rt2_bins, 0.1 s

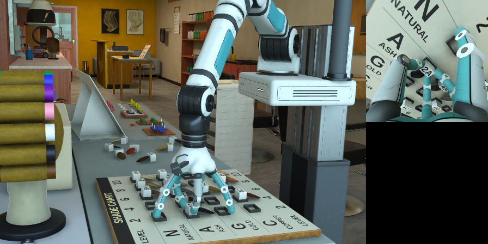R 457 478 40, 0 0 -100, 2 -100 0, 27, tips 0 -20 144, 89 -29 146, 13 19 145, -12 17 145, -89 -29 145. Base. Camera 683 1479 433, -19 -96 -18, -98 19 2

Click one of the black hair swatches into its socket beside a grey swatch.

0 128 129 130 128 128 128 236 128 128 128 128 128 128 128 128 128 128 128 128 128 128 128 128 128 128
